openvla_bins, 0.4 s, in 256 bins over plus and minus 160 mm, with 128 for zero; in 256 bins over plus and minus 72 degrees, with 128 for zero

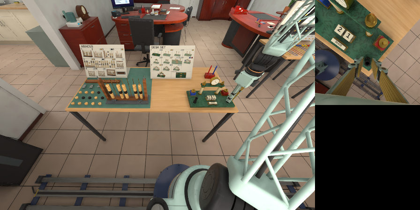R 582 -53 829, 0 62 79, 86 -40 31, 34. Base. Camera 1447, 0 -62 -79

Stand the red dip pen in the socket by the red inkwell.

128 115 111 128 128 128 49 128 128 128
